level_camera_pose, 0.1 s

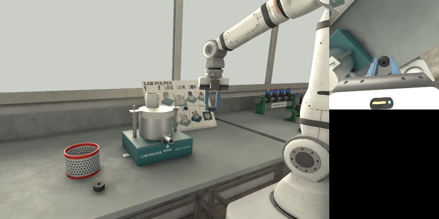R 194 150 750, 1 100 0, 100 -1 -7, 31. Camera 332, 0 21 98, 100 -2 0
R548537438501600500600499493031

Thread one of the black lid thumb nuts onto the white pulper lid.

R535531438500600499598500520023
